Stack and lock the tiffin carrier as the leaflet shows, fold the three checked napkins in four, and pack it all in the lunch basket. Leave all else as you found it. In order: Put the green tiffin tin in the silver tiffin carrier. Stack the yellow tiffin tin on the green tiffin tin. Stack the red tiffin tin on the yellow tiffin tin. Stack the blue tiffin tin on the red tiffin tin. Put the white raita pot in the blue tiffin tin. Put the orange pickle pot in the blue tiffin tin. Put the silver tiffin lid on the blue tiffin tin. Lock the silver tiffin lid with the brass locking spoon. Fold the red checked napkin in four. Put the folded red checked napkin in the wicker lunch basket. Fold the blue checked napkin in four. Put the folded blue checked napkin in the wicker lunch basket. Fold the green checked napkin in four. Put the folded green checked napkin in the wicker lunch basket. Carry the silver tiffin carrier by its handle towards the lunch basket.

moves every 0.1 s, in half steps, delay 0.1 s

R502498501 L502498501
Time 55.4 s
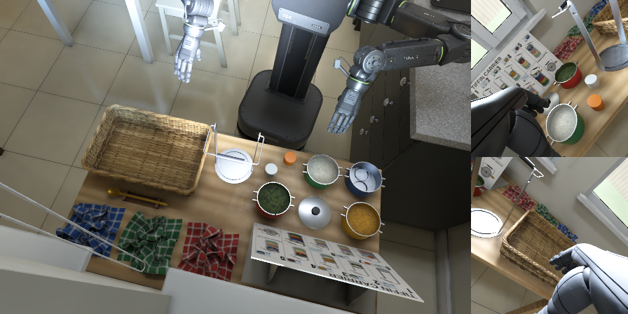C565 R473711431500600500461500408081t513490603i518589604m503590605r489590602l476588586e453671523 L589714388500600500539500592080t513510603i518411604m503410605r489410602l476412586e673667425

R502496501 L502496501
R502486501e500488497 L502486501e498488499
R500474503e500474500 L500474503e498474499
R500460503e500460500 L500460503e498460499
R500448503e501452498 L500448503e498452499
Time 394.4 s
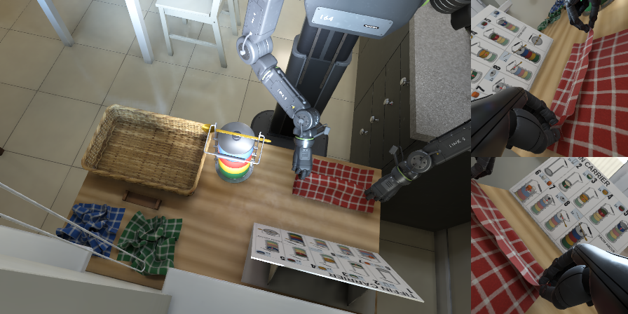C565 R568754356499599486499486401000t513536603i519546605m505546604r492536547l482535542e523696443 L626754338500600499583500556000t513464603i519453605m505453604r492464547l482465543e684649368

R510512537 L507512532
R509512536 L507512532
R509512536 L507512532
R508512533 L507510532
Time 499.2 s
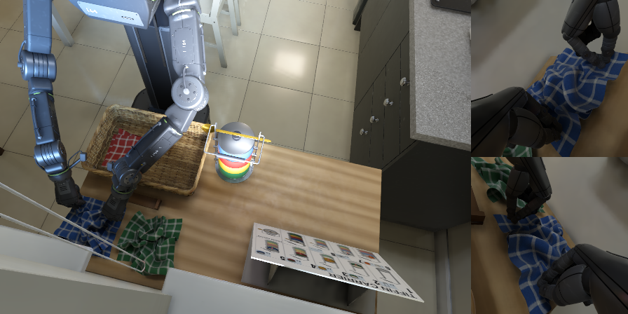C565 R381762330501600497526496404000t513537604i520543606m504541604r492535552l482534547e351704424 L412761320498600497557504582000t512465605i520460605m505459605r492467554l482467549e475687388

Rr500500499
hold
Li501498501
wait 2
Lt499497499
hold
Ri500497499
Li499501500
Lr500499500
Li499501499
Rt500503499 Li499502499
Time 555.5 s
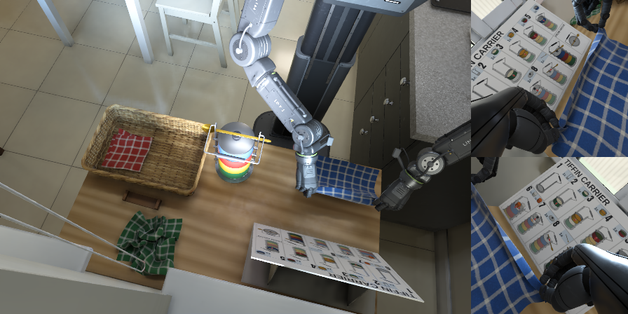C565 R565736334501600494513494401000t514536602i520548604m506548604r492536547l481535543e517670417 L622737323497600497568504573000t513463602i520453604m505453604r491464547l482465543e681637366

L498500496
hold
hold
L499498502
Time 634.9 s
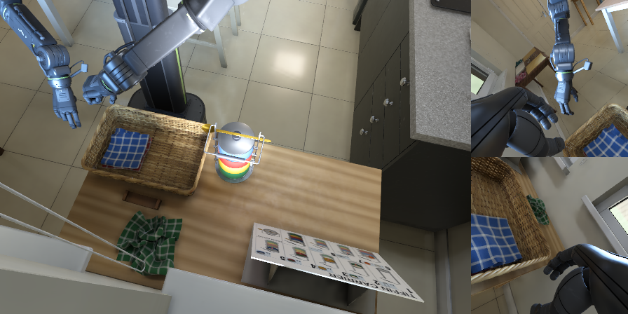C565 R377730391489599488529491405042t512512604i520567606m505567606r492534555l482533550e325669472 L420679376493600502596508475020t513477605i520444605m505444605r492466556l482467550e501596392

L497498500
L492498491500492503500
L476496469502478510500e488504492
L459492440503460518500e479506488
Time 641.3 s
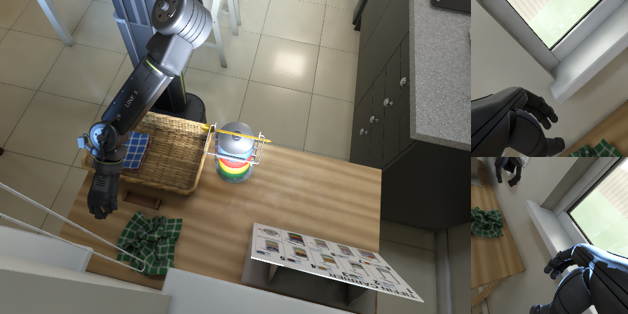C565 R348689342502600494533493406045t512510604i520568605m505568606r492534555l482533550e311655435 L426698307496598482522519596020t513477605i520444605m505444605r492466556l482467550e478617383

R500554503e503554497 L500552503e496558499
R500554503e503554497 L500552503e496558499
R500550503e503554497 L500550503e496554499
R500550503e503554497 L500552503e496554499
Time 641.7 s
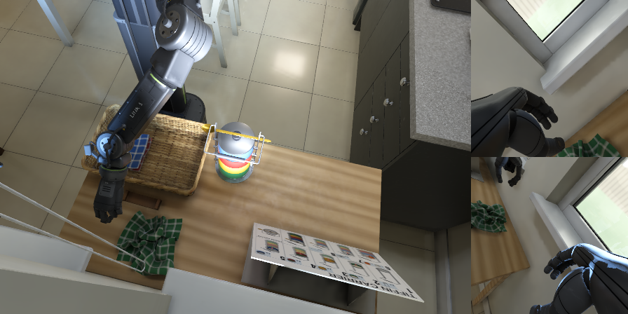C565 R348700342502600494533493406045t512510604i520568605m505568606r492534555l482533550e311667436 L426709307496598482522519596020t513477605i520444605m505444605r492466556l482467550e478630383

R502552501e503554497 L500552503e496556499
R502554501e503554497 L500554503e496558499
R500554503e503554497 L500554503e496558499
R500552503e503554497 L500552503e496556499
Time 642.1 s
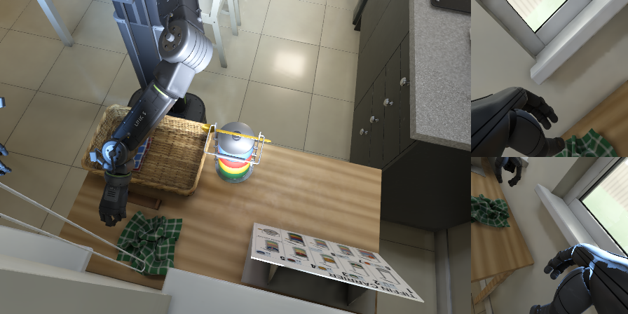C565 R348709342502600494533493406045t512510604i520568605m505568606r492534555l482533550e311674435 L426717307496598482522519596020t513477605i520444605m505444605r492466556l482467550e477637383

R500552503e503554497 L500552503e496554499
R500552503e503554497 L500552503e496556499
R500552503e503554497 L500552503e496556499
R500552503e503554497 L500552503e496556499
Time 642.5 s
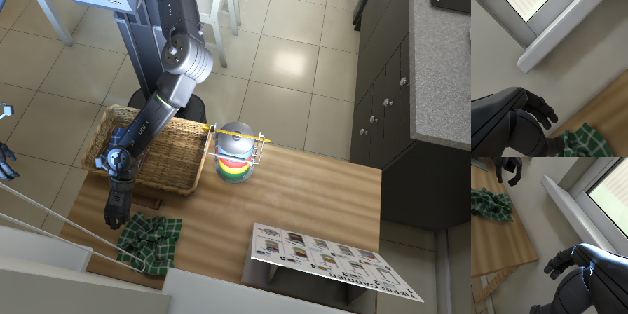C565 R348718342502600494533493406045t512510604i520568605m505568606r492534555l482533550e311683435 L426727307496598482522519596020t513477605i520444605m505444605r492466556l482467550e477646383

R500554503e504554498 L500554503e496556499
R500550503e503552497 L500550503e496552499
R502552501e503552497 L500552503e496554499
R502550501e503552497 L500550503e496554499
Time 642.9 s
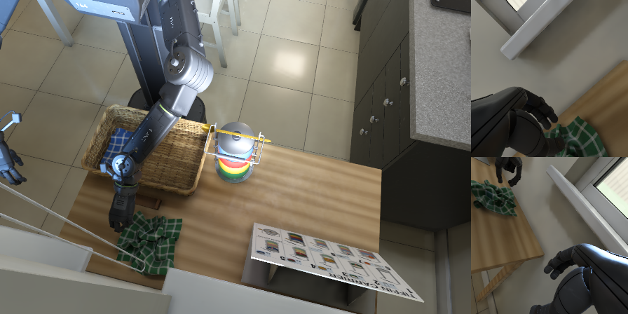C565 R348727342502600494533493406045t512510604i520568605m505568606r492534555l482533550e311693436 L426736307496598482522519596020t513477605i520444605m505444605r492466556l482467550e477656383

R500552503e503552497 L500552503e496556499
R500548503e501552498 L500548503e497554500
R500548503e501552498 L502548501e497552500
R500544503e503550497 L500544503e497550500
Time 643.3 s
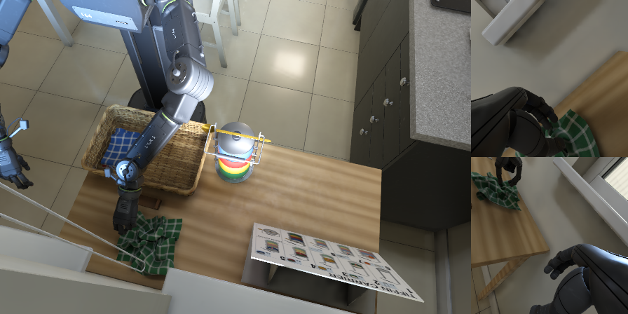C565 R348737342502600494533493406045t512510604i520568605m505568606r492534555l482533550e311702435 L426745307496598482522519596020t513477605i520444605m505444605r492466556l482467550e477665383

R502538501e501546496 L500538503e498544499
R502530501e501536496 L500528503e498534499
R500518500e501524496 L500518503e496522499
R499508502
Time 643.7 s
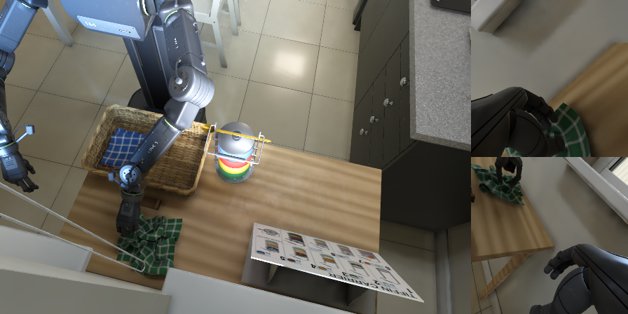C565 R348744342502600494533493406045t512510604i520568605m505568606r492534555l482533550e311710435 L426753307496598482522519596020t513477605i520444605m505444605r492466556l482467550e478672383

hold
R500500503
hold
hold
L500502500499500502500t500499500
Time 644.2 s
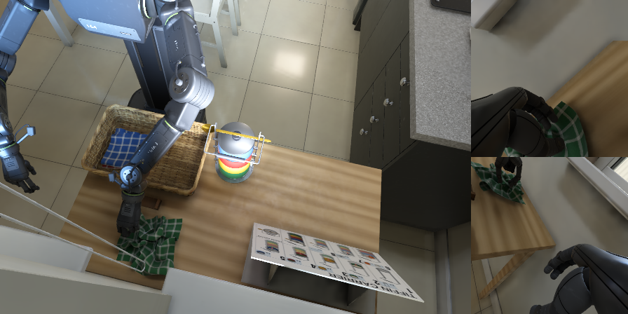C565 R348745342502600494533493406045t512510604i520568605m505568606r492534555l482533550e311711435 L426754307496598482522519596020t513477605i520444605m505444605r492466556l482467550e478673383

L500504497497500500500t500494499i499502500m500502500r500500499
L500508494496500502500t500497500i500501500
L498510490494500500500t500496500i500504500m500505500
L496510489494500500500i500504500
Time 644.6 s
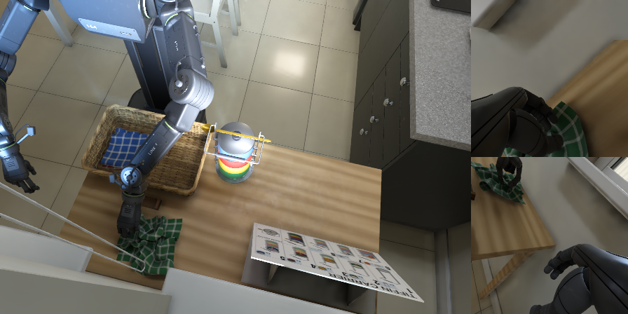C565 R348745342502600494533493406045t512510604i520568605m505568606r492534555l482533550e311711435 L426755306495598480522520596015t513473604i520445605m505446605r492466555l482467550e477675383

L496512489494500500500t500496500i500504500m500505500
L496512489493500502500i500504500m500504500
L496512489t500496500i500504500m500505500
L496512489493500502500t500496500i500504500m500505500
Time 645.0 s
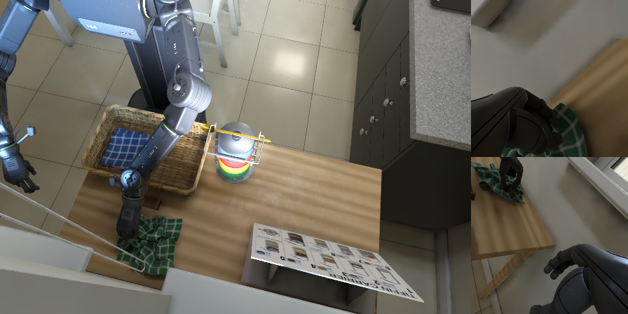C565 R348745342502600494533493406045t512510604i520568605m505568606r492534555l482533550e311711435 L425757304495597477522523595005t513469605i520450605m505452605r492467555l482467550e476678383

L498512490t500496500i500505500m500505500
L500514494t499495500i500505500m500504500
L498512499i500505500
L500514500t500495498i499502499m500503499
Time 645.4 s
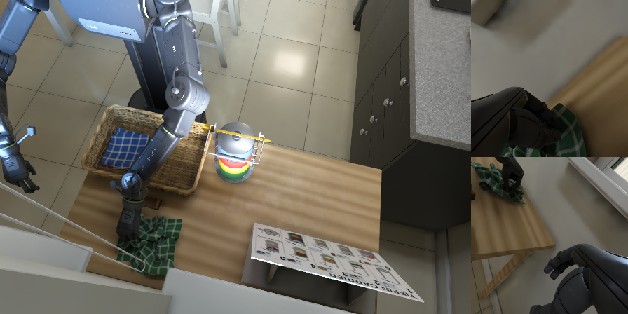C565 R348745342502600494533493406045t512510604i520568605m505568606r492534555l482533550e311711435 L424759302494597475521526594000t513465605i520456606m505457606r492467555l482467550e474681383

L500514503t501491497i499504499m500506498r500500498l500500498
L502514501t501491497
L500514503i499504498r500500497l500500498
L500514503i499504498l500500498
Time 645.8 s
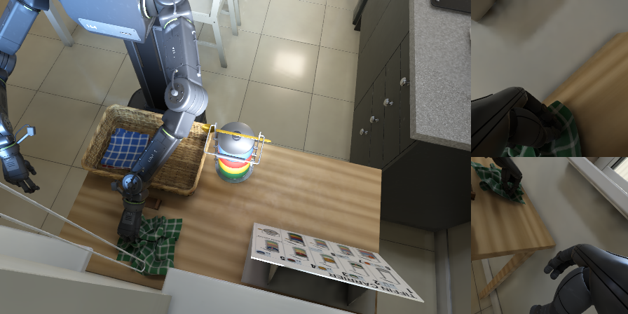C565 R348745342502600494533493406045t512510604i520568605m505568606r492534555l482533550e311711435 L424762302494597475521526594000t513464605i520457606m506458606r492467553l482467548e473684383

L500510503t500491497r500500498
Lr500500498l500500498
Lr500500498
L493502502l500499498
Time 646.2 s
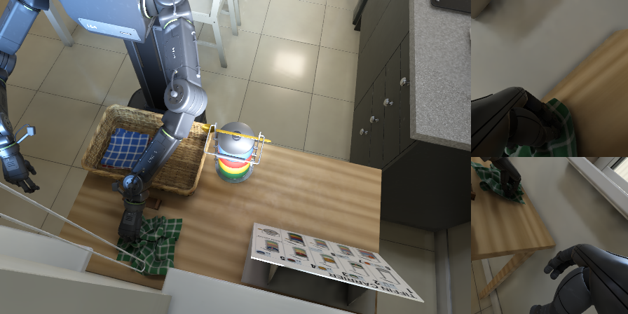C565 R348745342502600494533493406045t512510604i520568605m505568606r492534555l482533550e311711435 L424763302494597475521526594000t513463605i520457605m506458606r492467551l482467546e473685383

L485502506m499505497r500499499
L474502506r500499499
L465502510l500499499
L460502510r499499499
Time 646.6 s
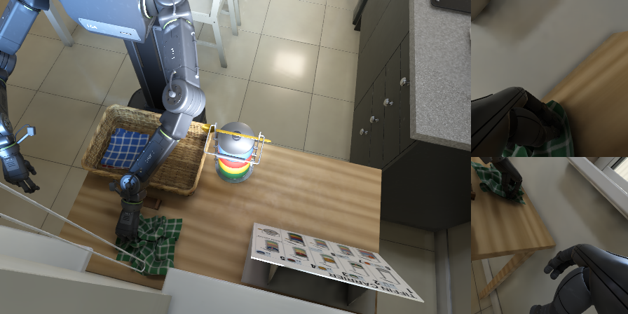C565 R348745342502600494533493406045t512510604i520568605m505568606r492534555l482533550e311711435 L421763302494597474521526594000t513463604i520457605m506458606r492466549l482466544e470686383

L457502511
L458502509
L458502509r500499499
L458502509
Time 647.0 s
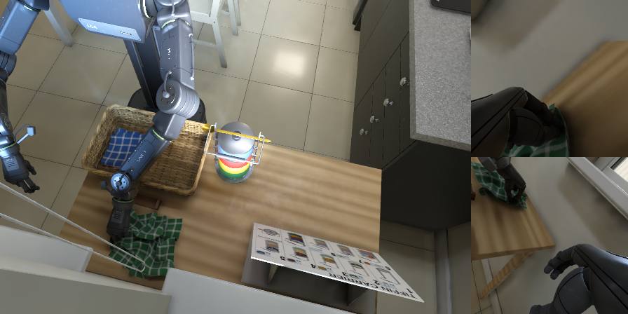C565 R348745342502600494533493406045t512510604i520568605m505568606r492534555l482533550e311711435 L414763303494597475521526594000t513462604i520457605m506458606r491465548l482465544e467687383

L457500511
L457500511
L458500509e460504501
L465502507
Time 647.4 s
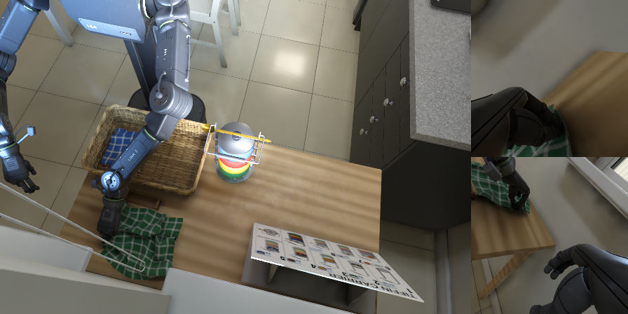C565 R348745342502600494533493406045t512510604i520568605m505568606r492534555l482533550e311711435 L407763305494597475521526594000t513462604i520457605m506458606r491464548l482465543e462688382

L472500508
L485500506
L492500504
hold
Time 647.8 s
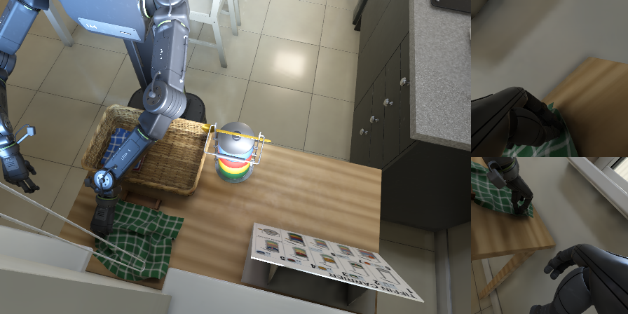C565 R348745342502600494533493406045t512510604i520568605m505568606r492534555l482533550e311711435 L403763305494597475521526594000t513462604i520457605m506458606r491464548l482465543e458688383

hold
hold
L495502503
L488502505
L478500508
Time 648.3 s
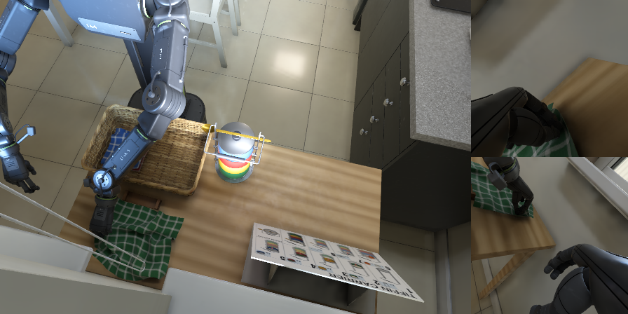C565 R348745342502600494533493406045t512510604i520568605m505568606r492534555l482533550e311711435 L402763305494597475521526594000t513462604i520457605m506458606r491464548l482465543e457688383

L470500511
L464500512499500502500
L464502512e475520508
L464502512
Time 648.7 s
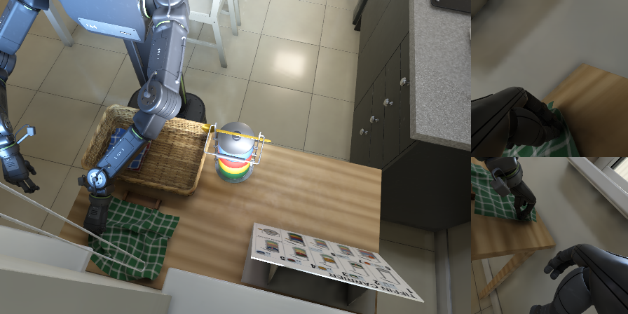C565 R348745342502600494533493406045t512510604i520568605m505568606r492534555l482533550e311711435 L397763306494596474521526594000t513462604i520457605m506458606r491464548l482465543e454689383

L463500510
L463500510
L463500510498500499500
L464500512
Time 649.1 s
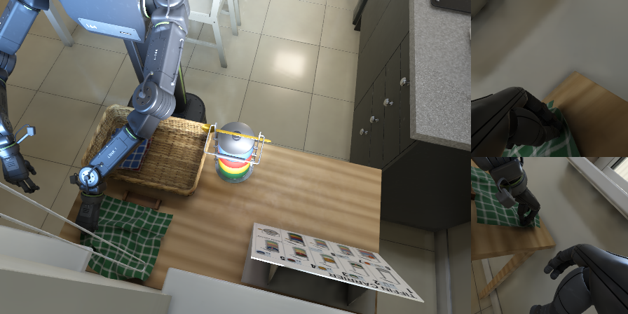C565 R348745342502600494533493406045t512510604i520568605m505568606r492534555l482533550e311711435 L390764308494596474521527594000t513462604i520457605m506458606r491464548l482465543e449691384

L464500512
L463500510499500502500
L463500510
L463500510
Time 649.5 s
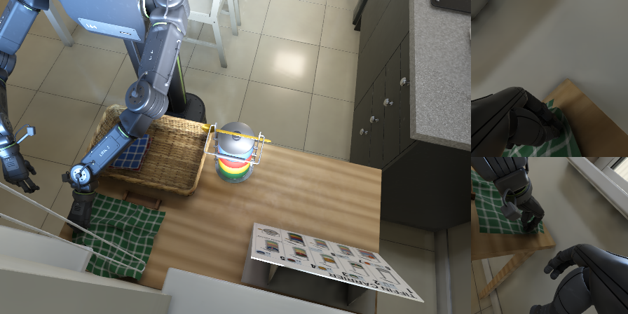C565 R348745342502600494533493406045t512510604i520568605m505568606r492534555l482533550e311711435 L384764309494596474521527594000t513462604i520457605m506458606r491464548l482465543e444692385

L464500512
L470500511
L477500509
hold
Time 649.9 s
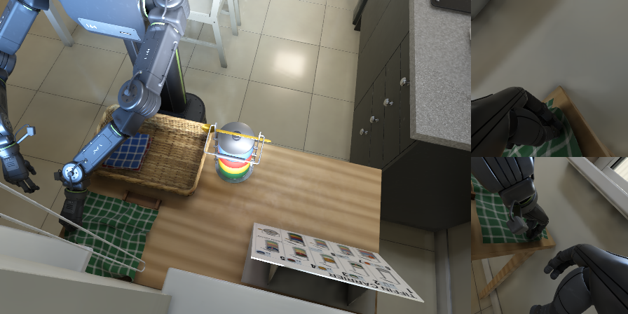C565 R348745342502600494533493406045t512510604i520568605m505568606r492534555l482533550e311711435 L378764310494596473521527594000t513462604i520457605m506458606r491464548l482465543e438694387

hold
hold
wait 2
L502496504
L503492503
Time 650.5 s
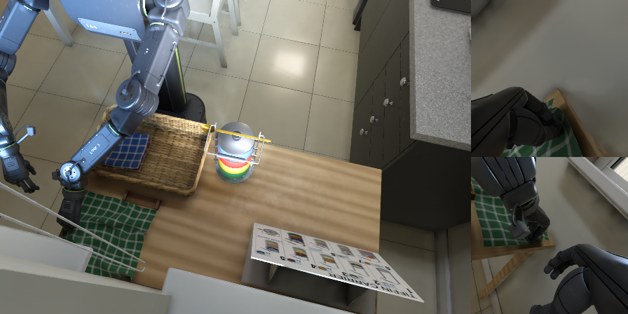C565 R348745342502600494533493406045t512510604i520568605m505568606r492534555l482533550e311711435 L376764311494596473521527594000t513462604i520457605m506458606r491464548l482465543e436694388

L503484503
L506478502501500498500
L506474505
L507472504503500500500t500494498i499503499m499504498
